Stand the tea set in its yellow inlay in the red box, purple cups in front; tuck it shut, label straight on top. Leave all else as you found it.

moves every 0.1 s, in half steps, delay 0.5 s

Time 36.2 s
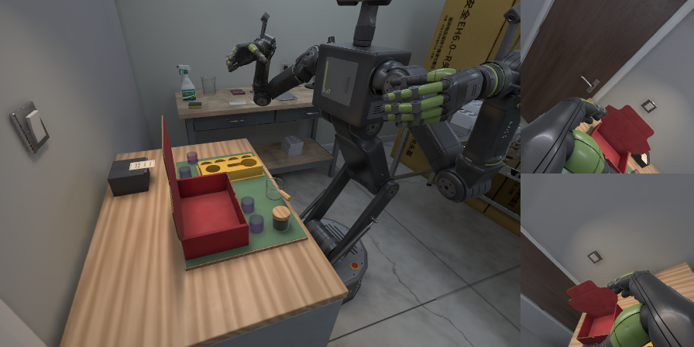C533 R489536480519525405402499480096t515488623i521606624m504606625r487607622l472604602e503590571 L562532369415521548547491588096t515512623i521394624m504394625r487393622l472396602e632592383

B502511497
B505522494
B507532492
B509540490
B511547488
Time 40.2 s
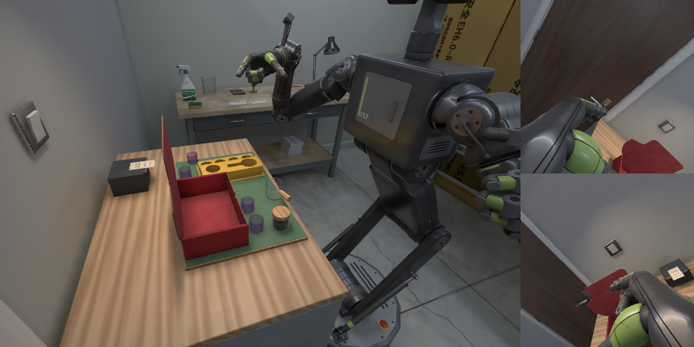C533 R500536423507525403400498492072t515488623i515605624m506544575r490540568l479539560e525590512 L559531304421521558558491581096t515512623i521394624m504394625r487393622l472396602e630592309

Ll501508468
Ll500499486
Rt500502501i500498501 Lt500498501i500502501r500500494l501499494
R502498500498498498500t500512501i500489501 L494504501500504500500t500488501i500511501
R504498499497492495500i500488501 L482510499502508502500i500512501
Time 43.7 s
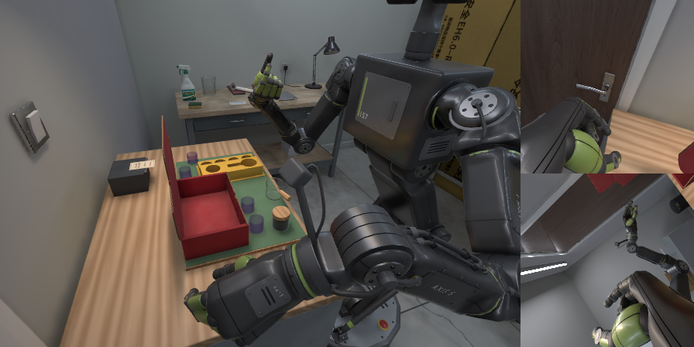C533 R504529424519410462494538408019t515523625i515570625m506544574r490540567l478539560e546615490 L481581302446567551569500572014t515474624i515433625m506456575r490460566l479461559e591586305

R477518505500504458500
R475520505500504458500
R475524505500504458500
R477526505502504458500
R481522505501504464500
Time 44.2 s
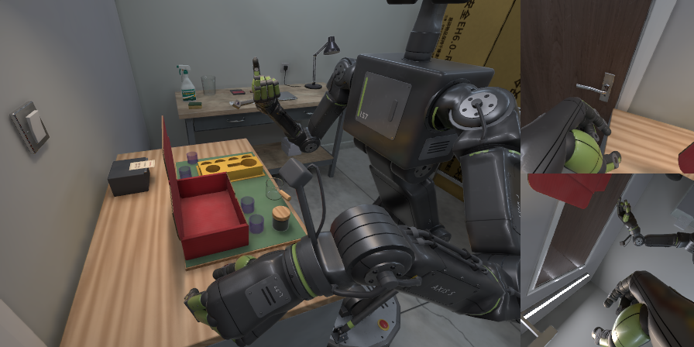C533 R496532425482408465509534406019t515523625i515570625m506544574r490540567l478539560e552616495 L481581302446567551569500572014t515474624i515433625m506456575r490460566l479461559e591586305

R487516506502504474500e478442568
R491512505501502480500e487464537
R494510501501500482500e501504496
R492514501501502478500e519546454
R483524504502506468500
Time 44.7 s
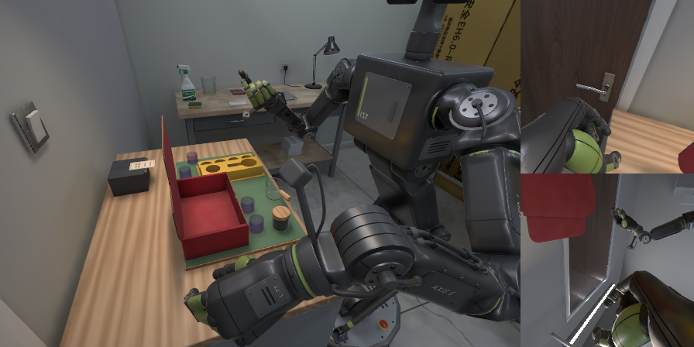C533 R487540425446423465518530406019t515523625i515570625m506544574r490540567l478539560e552608512 L481581302446567551569500572014t515474624i515433625m506456575r490460566l479461559e591586305

R479532507504508460500
R479538509506508456500
R481538509506506456500
R482536510506506456500
R484538510506508456500e484504473
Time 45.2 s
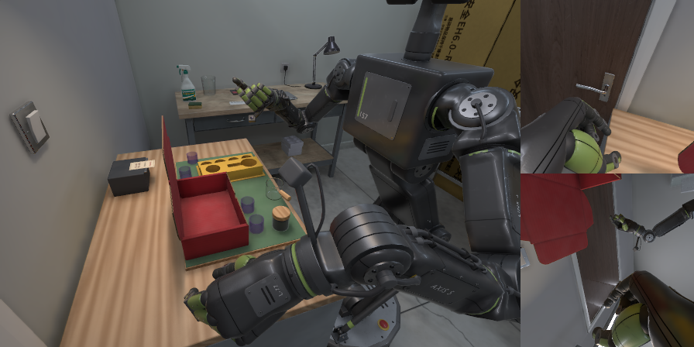C533 R484545425430437466522527406019t515523625i515570625m506544574r490540567l478539560e550604517 L481581302446567551569500573014t515474624i515433625m506456575r490460566l479461559e591586305

R487538508508508459500e478498483
R489538509508506459500e474496486
R491540509508506459500e469492488
R490540511508508459500e467490491
R492540511508508457500
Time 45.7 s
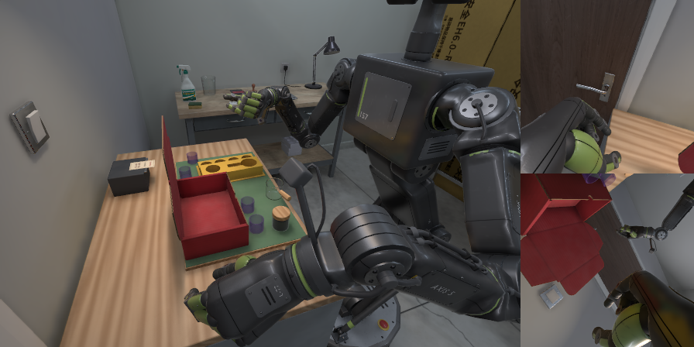C533 R477555427411468468525524406019t515523625i515570625m506544574r490540567l478539560e553614501 L481581302446567551569500573014t515474624i515433625m506456575r490460566l479461559e591586305

R492538511510506457500
R494536511510506459500
R496536512510506459500
R498536512508504459500
R498534512508504459500
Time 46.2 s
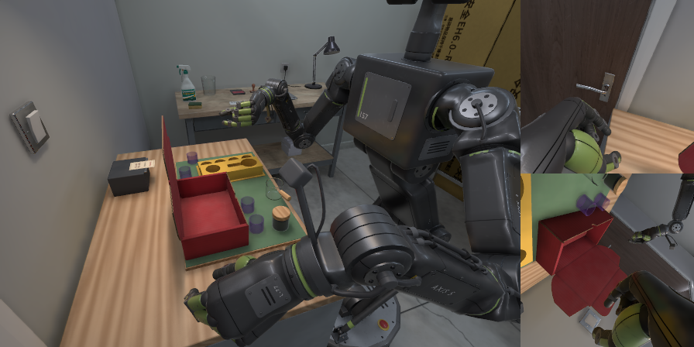C533 R473570430404512475527521406019t515523625i515570625m506544574r490540567l478539560e546613498 L481581302446567551569500573014t515474624i515433625m506456575r490460566l479461559e591586305

R500532512510506459500
R500530512510506457500e465472507
R498528512508504457500e467470507
R498528512508504459500e469474502
R501526510508502459500e468468512
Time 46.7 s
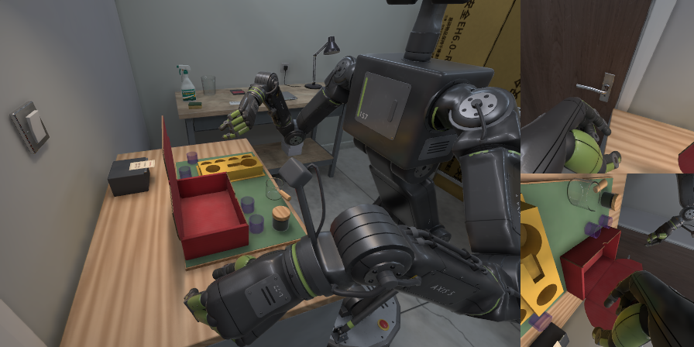C533 R472582433416551482530518406019t515523625i515570625m506544574r490540567l478539560e536608496 L481581302446567551569500573014t515474624i515433625m506456575r490460566l479461559e591586305

R501522510506502458500e466458526
R500518512506502458500e468454528
R498516512506502458500e469454522
R497514510504502458500e469454516
R497512508504502458500e471456508
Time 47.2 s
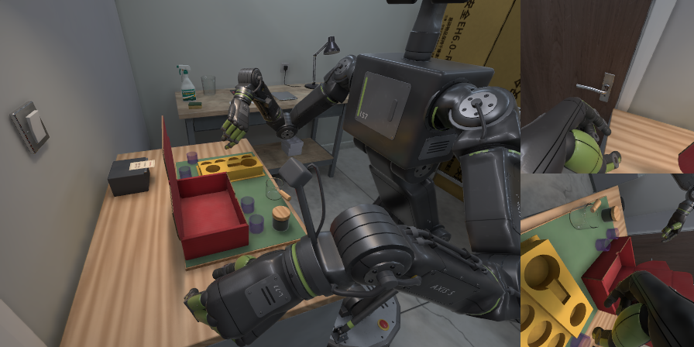C533 R472592436442581492532514406019t515523625i515570625m506544574r490540567l478539560e527601497 L481581302446567551569500573014t515474624i515433625m506456575r490460566l479461559e591586305

R495508507503500464500e475462503
R495506505502500470500e480470499
R499504504501500480500
R501502504500500488500e492488499
hold
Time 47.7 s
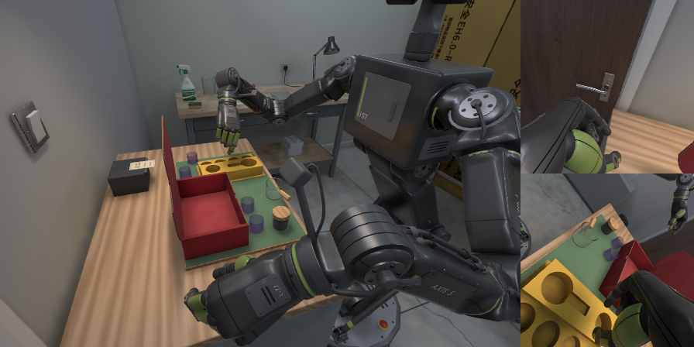C533 R473598439475597498535507406019t515523625i515570625m506544574r490540567l478539560e519589503 L481581302446567551569500573014t515474624i515433625m506456575r490460566l479461559e591586305

hold
R502498500
hold
hold
hold
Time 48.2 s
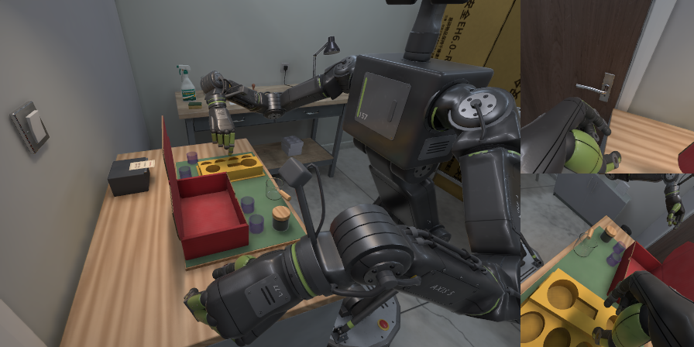C533 R473600440500600500535500406019t515523625i515570625m506544574r490540567l478539560e514582503 L481581302446567551569500573014t515474624i515433625m506456575r490460566l479461559e591586305

L504496503
R502496502
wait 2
R505494495496498501500
R508490487490492503500
R509482477481486503500
R512474469475482507500
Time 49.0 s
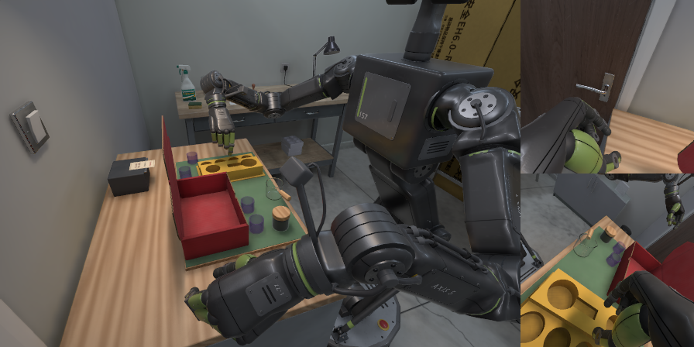C533 R473600440500600500535500406019t515523625i515570625m506544574r490540567l478539560e514581503 L481581302446567551569500573014t515474624i515433625m506456575r490460566l479461559e591586305

R513470463471480508500
R513468462469480508500 L502496502
R513464463469484508500
R513460465466486509500
R513458465466486509500
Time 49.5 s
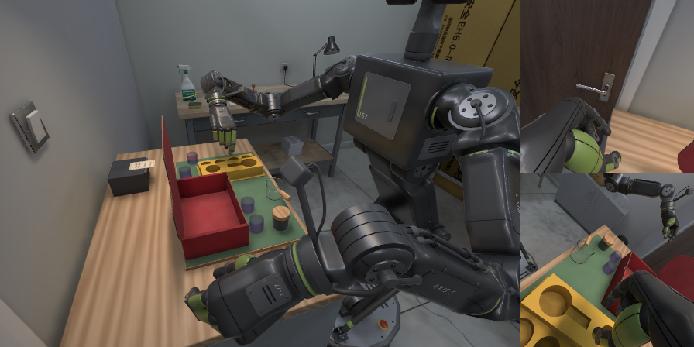C533 R474597436498599490542491410019t515523625i515570625m506544574r490540567l478539560e514582502 L481581302446567551569500573014t515474624i515433625m506456575r490460566l479461559e591586305

R513456467466486509500
R513454467464488509500
R510452469462492509500
R508448471464494509500
R506446473465496507500e502518468
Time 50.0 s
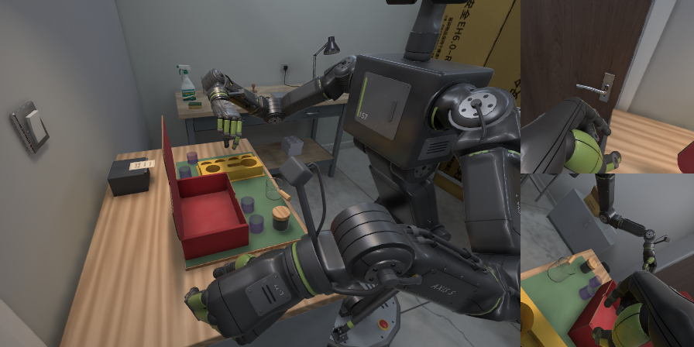C533 R477587424495591460558470424019t515523625i515570625m506544574r490540567l478539560e514585498 L481581302446567551569500573014t515474624i515433625m506456575r490460566l479461559e591586305

R504444474463498507500e505520464
R499442476463502507500
R495438479463506507500
R492438483463508507500
R488438486465510507500
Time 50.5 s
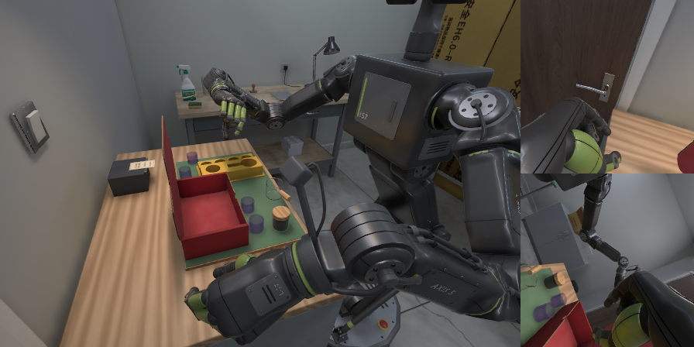C533 R479573414492572431567453443019t515523625i515570625m506544574r490540567l478539560e515589493 L481581302446567551569500573014t515474624i515433625m506456575r490460566l479461559e591586305

R483440490465514505500
R477440493467518501500
R470442496470520500500e505510466
R464442501472524500500e503508466
R459446504474528498500
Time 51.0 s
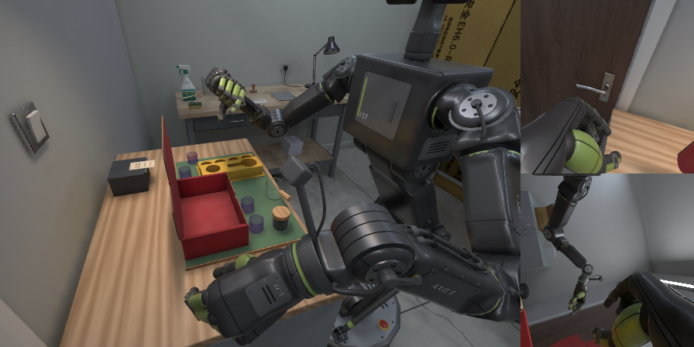C533 R478556407485543411568439459019t515523625i515570625m506544574r490540567l478539560e516594485 L481581302446567551569500573014t515474624i515433625m506456575r490460566l479461559e591586305

R452452507478532495500
R448460511483532492500
R444470512487534490500
R441480516494536487500
R441490518498534486500
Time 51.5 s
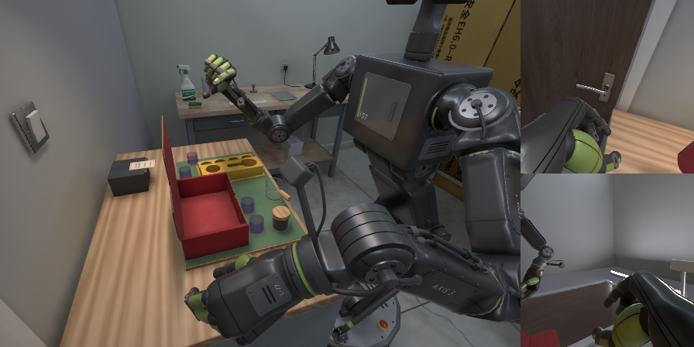C533 R468539405467517407562429466019t515523625i515570625m506544574r490540567l478539560e517596477 L481581302446567551569500573014t515474624i515433625m506456575r490460566l479461559e591586305

R442500522500534484500e497494506
R444508524504534484500
R446512527506534483500
R447516531508534483500
R449520535508532483500
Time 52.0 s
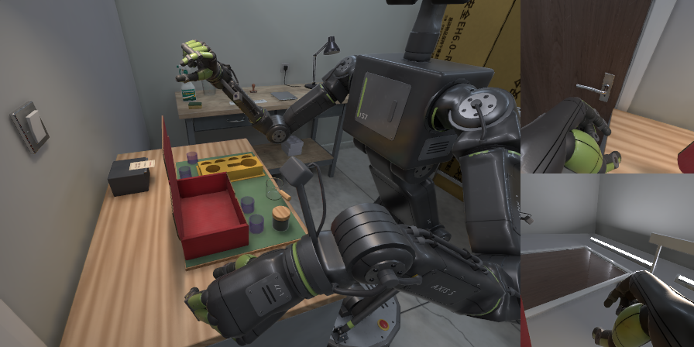C533 R451531408441511420542420457019t515523625i515570625m506544574r490540567l478539560e517596475 L481581302446567551569500573014t515474624i515433625m506456575r490460566l479461559e591586305

R452520540508532483500
R454522542508534483500
R457522546508534485500
R461524549510534485500
R467528550513532482500
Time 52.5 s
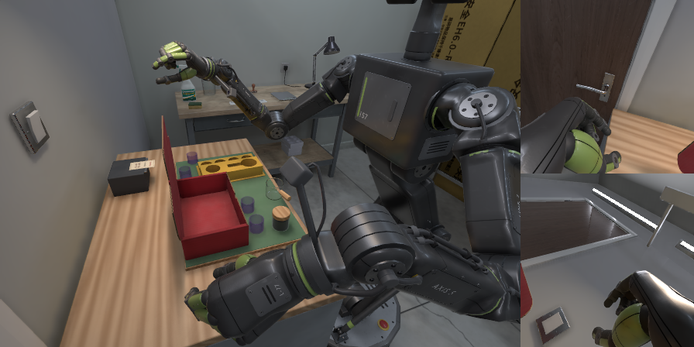C533 R434535415422526444513418444019t515523625i515570625m506544574r490540566l478539560e515593479 L481581302446567551569500573014t515474624i515433625m506456575r490460566l479461559e591586305

R473532549515528480500
R479540546519524478500
R488548543521522477500
R496554540524516475500
R503556535524512475500
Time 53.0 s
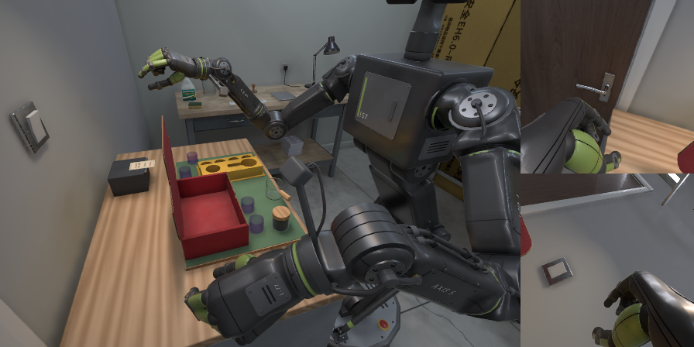C533 R421542428414543473482424438019t515523625i515570625m506544574r490540566l478539560e514592477 L481581302446567551569500573014t515474624i515433625m506456575r490460566l479461559e591586305

R512558530524508473500
R519560525524502471500
R523556523524498471500
R527554520522494471500
R534550515520490471500
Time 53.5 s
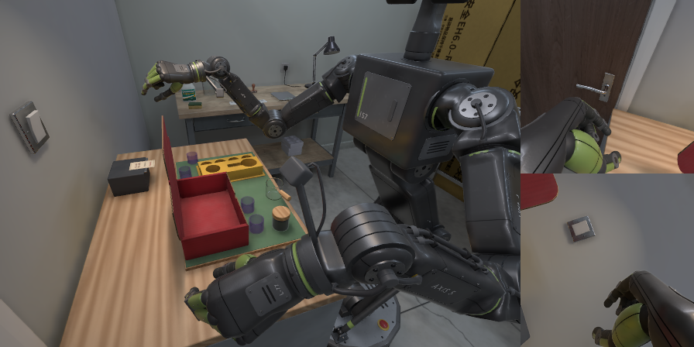C533 R417556440423563500455444431019t515523625i515570625m506544574r490540566l478539560e513591477 L481581302446567551569500573014t515474624i515433625m506456575r490460566l479461559e591586305

R538546513520488471500
R541542510520486471500
R544540506518482470500
R546536504514480472500
R548534503512478473500e499494518
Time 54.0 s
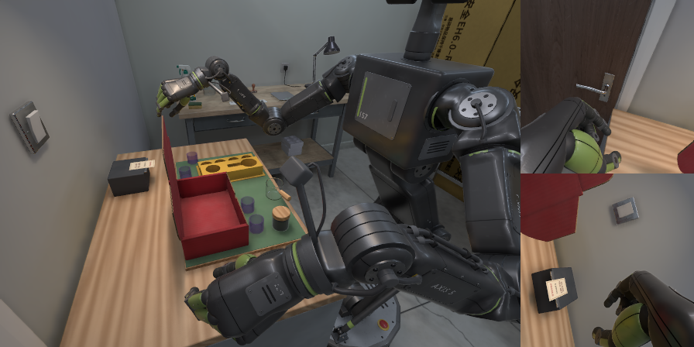C533 R423572447440578515444472422019t515523625i515570625m506544574r490540566l478539560e513590482 L481581302446567551569500572014t515474624i515433625m506456575r490460566l479461559e591586305

R551536499510476473500e500490530
R553536499508474473500e502492529
R553534497506472475500e504500515
R553532495503472476500e504498517
R553528493499470476500e504492529
